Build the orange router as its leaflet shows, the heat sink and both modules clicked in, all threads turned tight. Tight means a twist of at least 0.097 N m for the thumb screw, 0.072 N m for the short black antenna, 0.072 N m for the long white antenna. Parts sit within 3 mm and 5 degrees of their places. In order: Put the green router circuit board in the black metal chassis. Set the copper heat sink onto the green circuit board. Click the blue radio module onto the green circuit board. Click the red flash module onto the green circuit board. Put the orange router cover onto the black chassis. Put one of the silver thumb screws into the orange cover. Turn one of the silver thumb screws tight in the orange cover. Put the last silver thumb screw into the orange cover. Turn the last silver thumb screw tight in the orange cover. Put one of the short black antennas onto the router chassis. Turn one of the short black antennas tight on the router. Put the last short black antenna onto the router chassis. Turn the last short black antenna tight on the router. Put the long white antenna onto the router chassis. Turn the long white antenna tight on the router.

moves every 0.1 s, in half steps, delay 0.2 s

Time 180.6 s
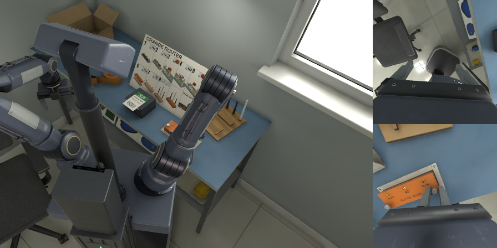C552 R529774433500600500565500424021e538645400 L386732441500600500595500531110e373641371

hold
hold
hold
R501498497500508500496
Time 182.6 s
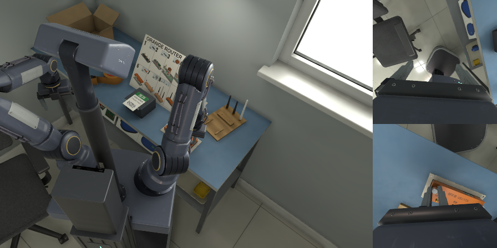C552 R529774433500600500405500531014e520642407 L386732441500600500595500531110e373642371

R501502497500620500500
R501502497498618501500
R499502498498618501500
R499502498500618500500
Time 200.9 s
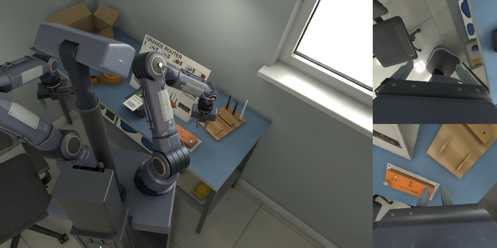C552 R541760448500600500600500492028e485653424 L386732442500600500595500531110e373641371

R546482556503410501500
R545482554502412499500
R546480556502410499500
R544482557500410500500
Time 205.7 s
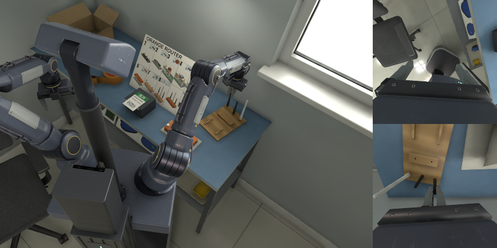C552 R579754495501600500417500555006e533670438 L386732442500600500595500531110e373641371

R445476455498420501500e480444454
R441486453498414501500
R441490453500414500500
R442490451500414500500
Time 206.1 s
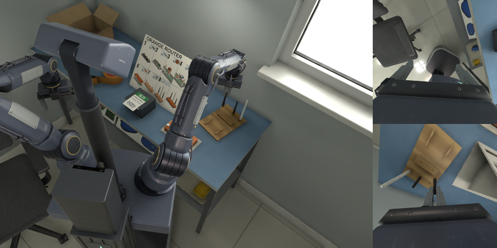C552 R569748488500600500400500510006e530659430 L386732441500600500595500531110e373641371

R442492451500412500500
R442492451500414500500
R441492453499414498500
R442490454497414499500
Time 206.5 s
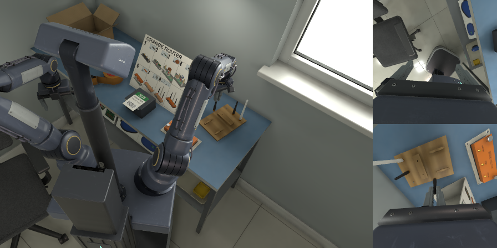C552 R557746478500600501415501448006e529650418 L386732441500600500595500531110e373641371

R442490459498412501500
R443492463500412500500
R443492470500414500500
R444492476500416500500
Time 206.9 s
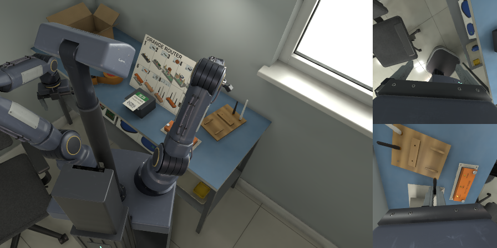C552 R544745469500600500464500407006e530644406 L386732442500600500595500531110e373641371

R445492481500414500500
R444492484500414500500e496494483
R444490484498414501500e494494487
R444492484498414501500
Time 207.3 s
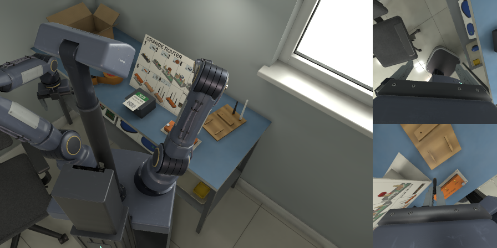C552 R532743465501600501527501404006e530642399 L386732442500600500595500531110e373641371

R444492484501412502500
R447492484501414502500
R448496486500418500500
R450504485500422500500
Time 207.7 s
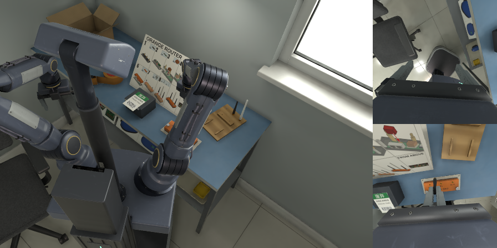C552 R520742462500600501580501440006e530641397 L386732442500600500595500531110e373641371

R458520487500436500500
R470534491501454502500
R485536495501474502500
R495530496
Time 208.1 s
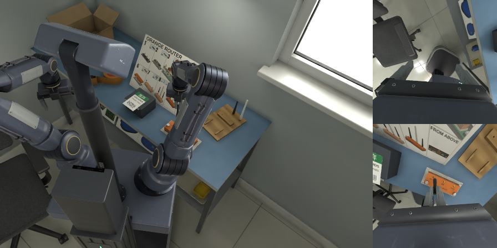C552 R510744460500600501599500488006e530641397 L386732441500600500595500531110e373641371

R499522498
R501516497
R501508497
hold
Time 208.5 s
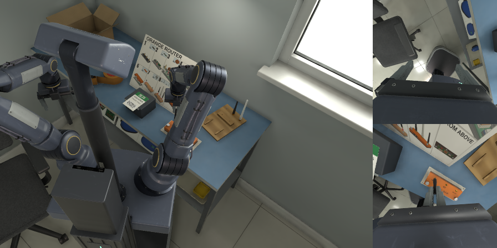C552 R509751459499600501600501496006e529642402 L386732442500600500595500531110e373641371

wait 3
R502500499
hold
R502504499
R500508500
R499510498
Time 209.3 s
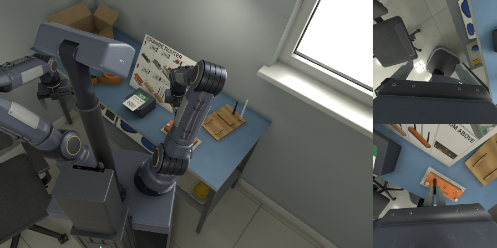C552 R509752459499600501600501495006e529642402 L386732442500600500595500531110e373641371

R501508497
R501508497
hold
hold
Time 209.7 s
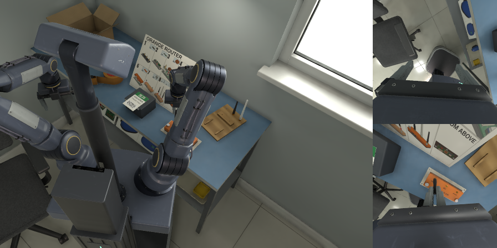C552 R509753460499600501600501496006e529643403 L386732441500600500595500531110e373641371

R501504494
R501502494
hold
R502500496497500499500
R503500498
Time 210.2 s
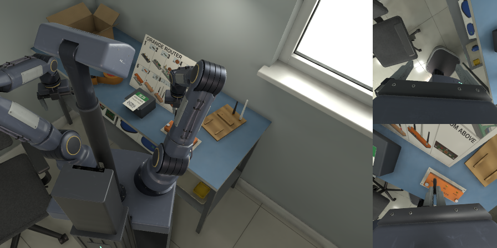C552 R509753460499600502600501496006e529643403 L386733441500600500595500531110e373641371

R503502501
R501500502
R498500501
R497500499
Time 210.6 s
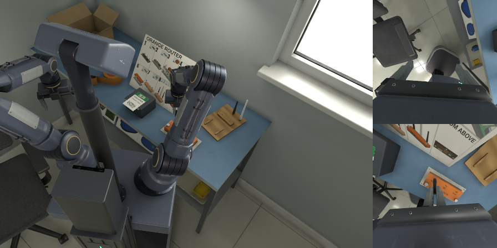C552 R509753460499600500600501495006e529643404 L386732441500600500595500531110e373641371

R496500498
R497500495
R498500494
R500500493
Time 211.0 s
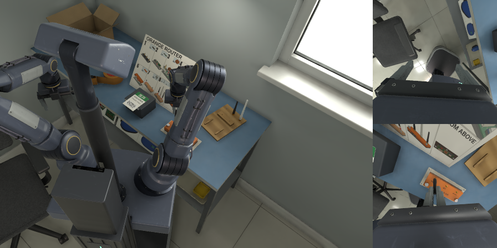C552 R509753460500600500600500496006e529643404 L386732442500600500595500531110e373641371

hold
R503500498
R503502501
R501504502
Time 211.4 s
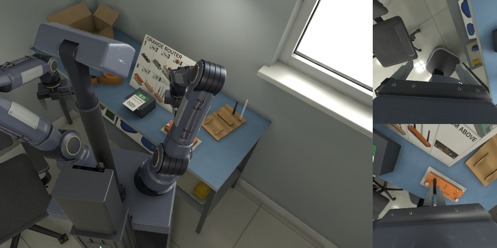C552 R509753459499600501600501496006e529643403 L386732442500600500595500531110e373641371

R500508500
hold
hold
R502504496
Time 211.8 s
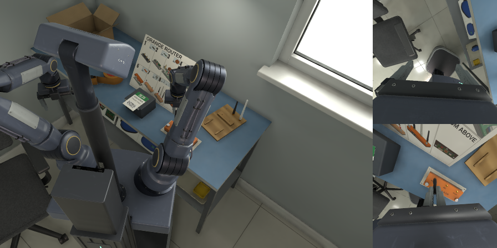C552 R509753459499600500600501495006e529643404 L386732441500600500595500531110e373641371

R501502494
R504500495
R505500497
R504500502
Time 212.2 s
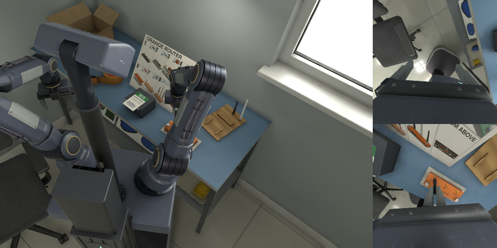C552 R509753459499600501600501495006e529643403 L386733441500600500595500531110e373641371

R500500504
R499500506
R496500505
R496498500
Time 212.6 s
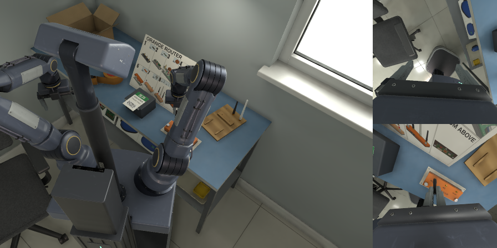C552 R509753460499600500600501495006e530643404 L386732441500600500595500531110e373641371

R496498498
R497498495
R497498492
R499500491
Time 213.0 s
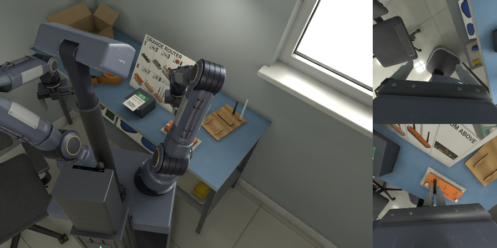C552 R509753460500600500600500496006e529643404 L386732442500600500595500531110e373641371

R503500493
R503500498
R503500501
R501504502
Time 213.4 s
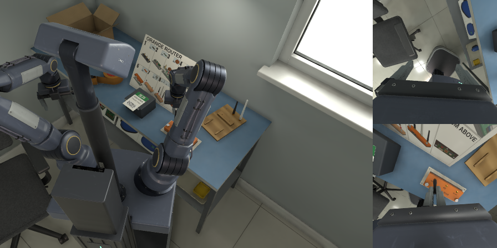C552 R509753459499600501600501496006e529643403 L386732442500600500595500531110e373641371

R500504500
hold
R501500497
hold
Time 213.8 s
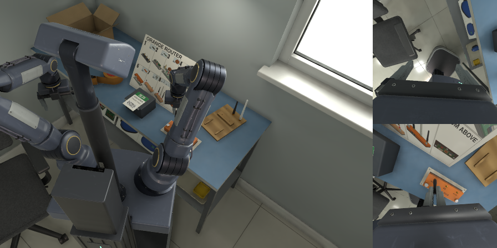C552 R509754460499600500600501495006e529643404 L386732442500600500595500531110e373641371

hold
R500500500499546498505
R501502497499594498500e475494502
R501502497499614498500
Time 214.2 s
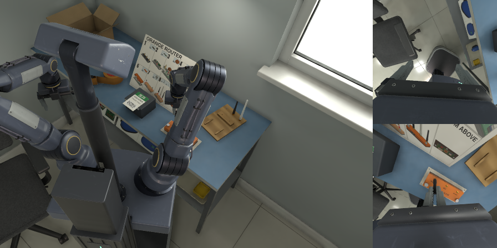C552 R509754459499600500600501492007e529643404 L386732442500600500595500531110e373641371

R502502496500614500500
R503502498500614500500
R503502498500616500500
R502502496500616500500e469494501
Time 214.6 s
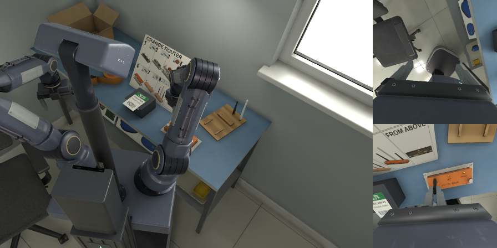C552 R509754459500600500562500421007e525642404 L386732441500600500595500531110e373641371

R502502496500614500500
R502502496500616500500
R502502496500614500500
R501502494500614500500
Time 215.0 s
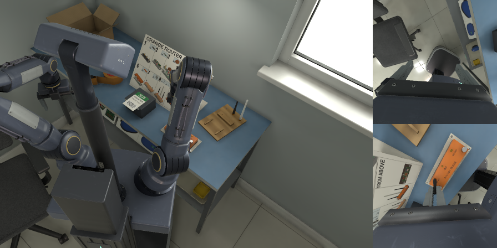C552 R509754459500600500480500402007e519640404 L386732442500600500595500531110e373641371

R501502494500616500500e458496501
R500502496498614501500
R500502496498616501500
R500502496500616500500
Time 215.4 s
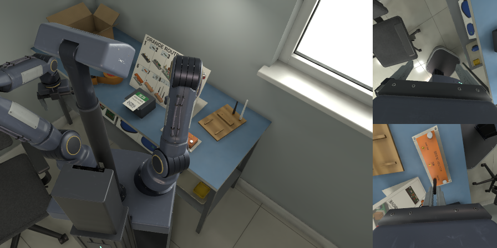C552 R509754459500600501414500449007e512640404 L386732442500600500595500531110e373641371

R500502496500616500500
R500502496498614501500e446504504
R500502496498616501500
R498502497500616500500
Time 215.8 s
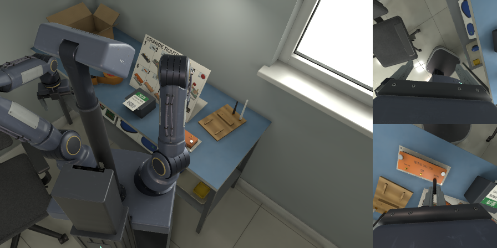C552 R509754459500600501405500531007e504639404 L386732442500600500595500531110e373641371

R498502497500618500500
R499502498500616500500
R499502498500612500500
R499502498500614500500
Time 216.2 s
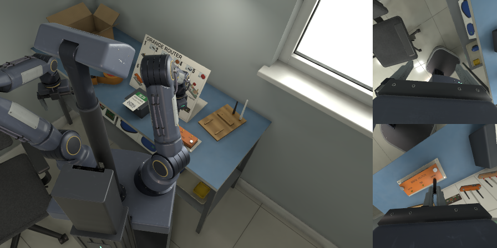C552 R509754459500600500462500593007e491641405 L386732442500600500595500531110e373641371

R500502500500616500500e429528512
R500502500500614500500
R500500500500616500500
R500500500500616500500
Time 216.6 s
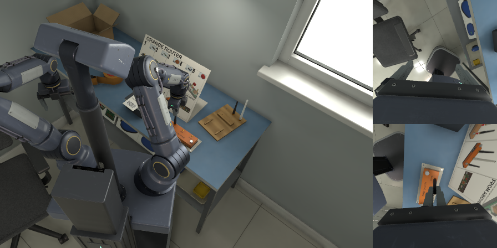C552 R509754459500600500543500590007e478646407 L386732441500600500595500531110e373641371

R503500501502612499500
R503500501502614499500
R503502501502614499500e443550515
R502500499500616500500
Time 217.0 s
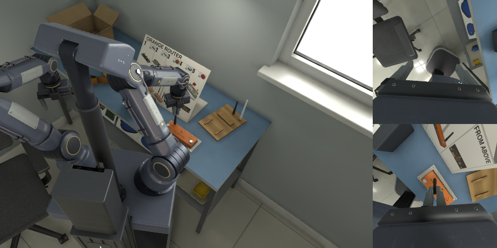C552 R509754459500600500596500527007e465653410 L386732441500600500595500531110e373641371

R502500499500606500510
R502500499500566500500
hold
hold
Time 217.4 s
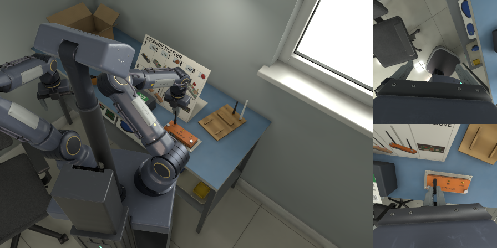C552 R509754459500600500587500450007e455663413 L386732442500600500595500531110e373642371

R502500496500500500500
R502500496
hold
hold
hold
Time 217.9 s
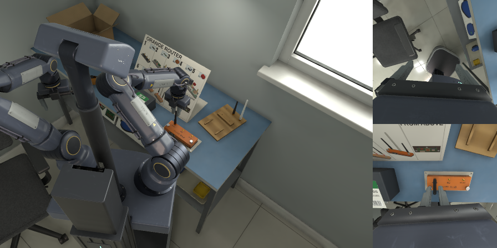C552 R509754459500600500584500446017e454664414 L386733442500600500595500531110e373642371

hold
R503500498
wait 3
R500502496500452500500
R500504496500402500500
R502504496500382500500e540458488
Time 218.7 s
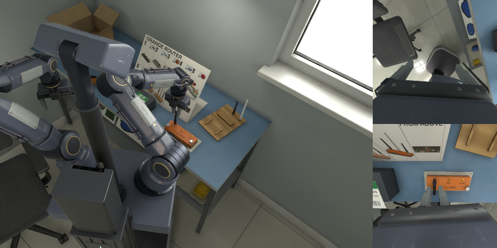C552 R509755459500600500584500446017e454664414 L386733442500600500595500531110e373642371

R502506496502380499500
R501506497500384500500
R501504497500380500500
R502504499500380500500
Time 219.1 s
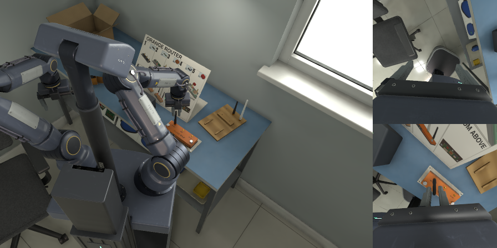C552 R509756459500600500597500523017e463656412 L386733442500600500595500531110e373641371

R501504497500382500500
R502504499500382500500
R502504499500380500500
R501504497500380500500
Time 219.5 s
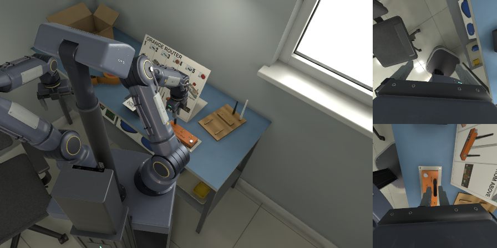C552 R509757459500600500544500590017e476647410 L386733442500600500595500531110e373641371

R501504497500382500500e558484498
R501504497500384500500
R500506500500380500500
R502506499500382500500
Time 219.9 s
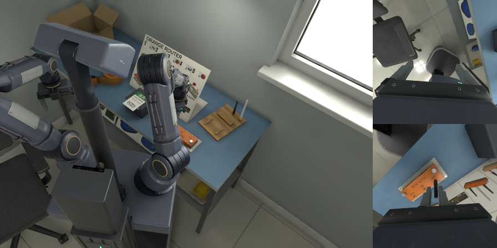C552 R509758459500600500459500591017e490643408 L386732442500600500595500531110e373641371

R501504497500380500500
R501504497500382500500e544500502
R501504497500382500500
R499504498500382500500
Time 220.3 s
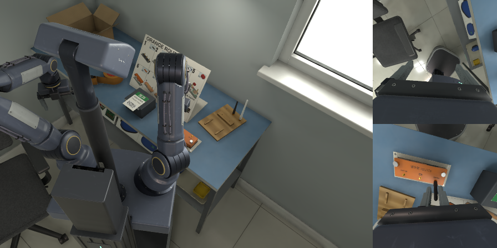C552 R509760459500600500403500525017e502641409 L386733442500600500595500531110e373641371

R502504499500382500500
R502504499500380500500
R501504497500380500500
R501506497500384500500
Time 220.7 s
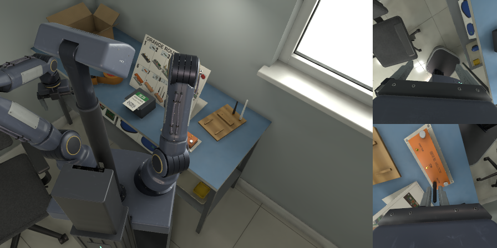C552 R509761459500600500419500441017e512642409 L386732442500600500595500531110e373641371

R501506497500382500500e527508504
R499504498500384500500
R499504498500382500500
R502504499500380500500
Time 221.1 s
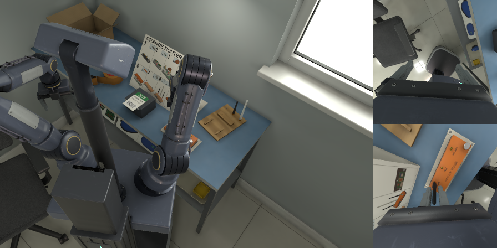C552 R509762459500600500495500400017e520643410 L386733442500600500595500531110e373641371

R502504499500380500500
R501504497500380500500
R501504497501390502489
R501504497501430502500
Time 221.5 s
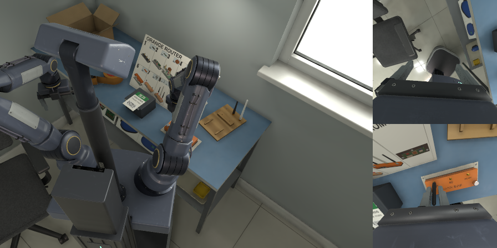C552 R509763459500600500574500433017e527645411 L386732442500600500595500531110e373642371

R499500498500474500500
hold
hold
hold
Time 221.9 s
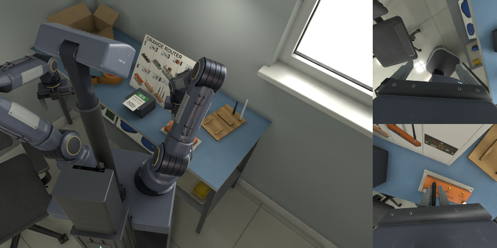C552 R509764459500600500598500480015e531647411 L386732442500600500595500531110e373642371

R501500497500510500500
R501500497502550499497
R501502497502592499500e469490501
R502502499500614500500
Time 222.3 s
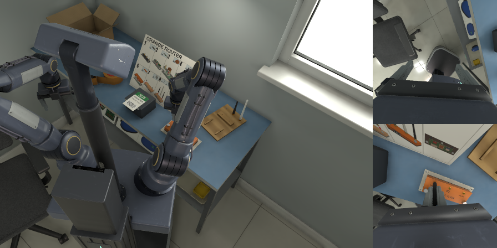C552 R509764459500600500597500477009e530647411 L386732442500600500595500531110e373642371

R502504499500620500500
R502504496500620500500
R502504496500618500500
R502504496500620500500e457494504
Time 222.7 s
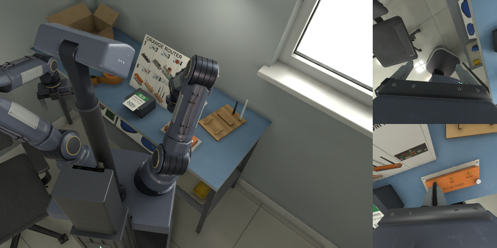C552 R509764459500600500554500416009e524645412 L386732441500600500595500531110e373641371

R502504496500620500500
R502504496500622500500
R502504496500620500500
R501504494500620500500
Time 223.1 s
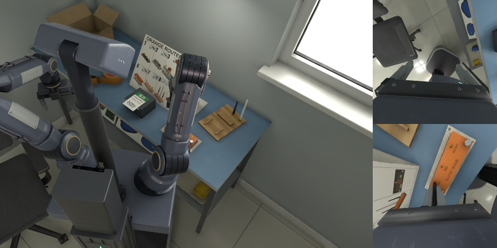C552 R509764459500600500470500405009e516643412 L386733442500600500595500531110e373641371

R501504494500622500500e448500505
R501504494500620500500
R501504494500618500500
R501504494498618501500
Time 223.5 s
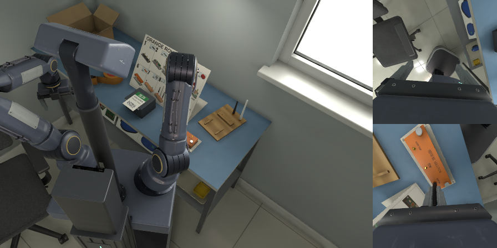C552 R509764459500600501407500464009e507643412 L386733442500600500595500531110e373641371

R501504494498618501500e441510507
R501504494500620500500
R500504496500622500500
R500504496500620500500
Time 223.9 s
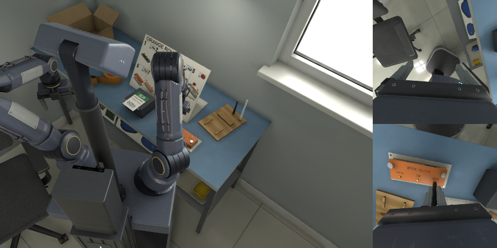C552 R509764459500600500412500548009e496644413 L386733442500600500595500531110e373641371

R500504496500618500500
R501504497500620500500
R501504497500620500500
R501504497500620500500
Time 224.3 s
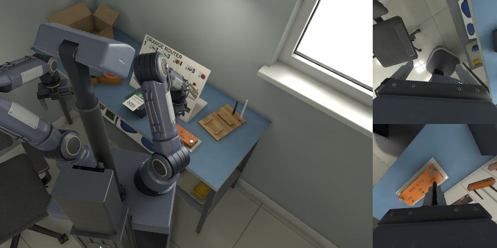C552 R509764459500600500483500599009e483647414 L386732442500600500595500531110e373641371

R501504497500620500500e434540512
R502504499500618500500
R502504499500620500500
R502504499500620500500
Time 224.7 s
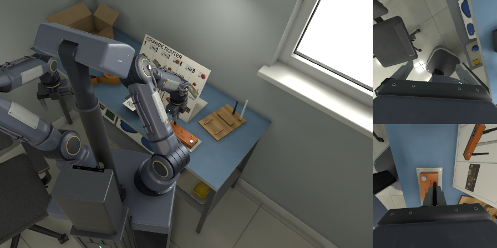C552 R509764459500600500565500576009e471653415 L386732441500600500595500531110e373641371

R502504499500618500500
R501504497500622500504e447552510
R501504497500612500510
R502504499499568498508
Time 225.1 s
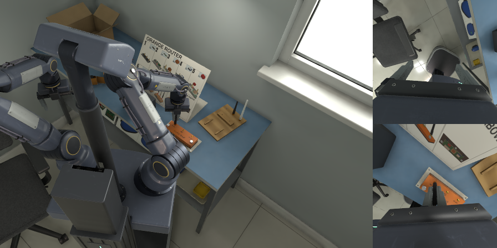C552 R509764459499600500600501497009e460662418 L386733441500600500595500531110e373641371

R503502498499526498500
hold
hold
hold
